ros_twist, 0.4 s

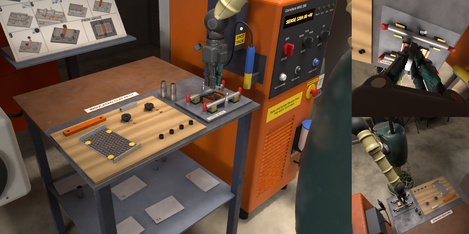R 617 -372 103, 1 1 -100, -30 -95 -1, 15. Camera 124 692 646, 45 -73 -52, -85 -52 -1

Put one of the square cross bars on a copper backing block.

twist: {linear: {x: -0.030, y: -0.091, z: -0.042}, angular: {x: 0.00, y: 0.00, z: -0.02}}
gripper: {position: 0.000}
